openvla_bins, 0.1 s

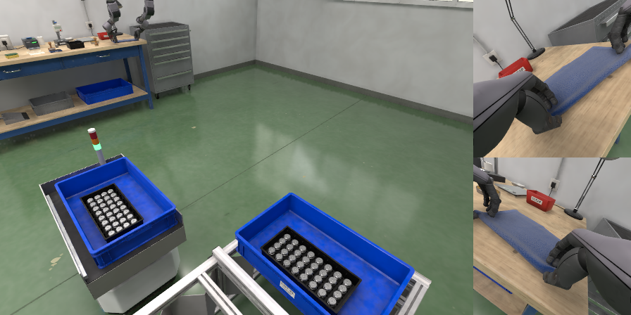R -1195 -1423 3202, -27 86 44, -75 -47 46, 18, tips 15 30 125, 22 63 126, 5 64 126, -12 65 122, -32 65 109. L -1393 -1349 3097, 13 70 70, 34 63 -70, 22, tips 15 -28 124, 22 -65 125, 5 -64 125, -12 -66 121, -32 -65 110. Base. Camera 1046, 0 -83 -56

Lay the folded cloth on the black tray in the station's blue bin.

128 129 129 128 128 128 22 128 130 128 128 127 128 128 127 128 128 127 128 128 127 128 128 129 129 128 128 128 38 128 128 128 128 129 128 128 129 128 128 128 128 128 130 128 128 128 128
